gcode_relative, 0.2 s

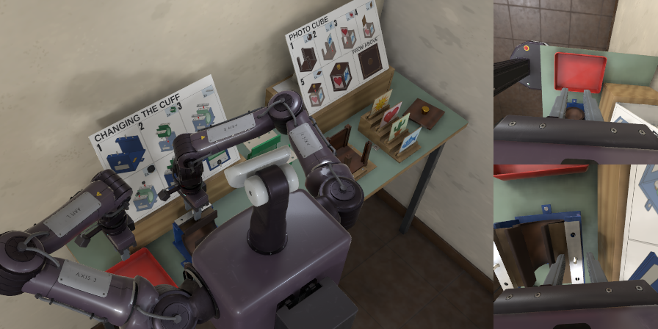R 489 -77 134, 0 0 -100, 100 5 0, 36. L 398 191 285, 0 0 -100, 100 5 0, 26. Base. Camera -400 411 1572, 50 -39 -77, -59 -80 2

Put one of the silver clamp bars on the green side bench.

T1 G91 G1 X0.1 Y-0.4 Z-3.0
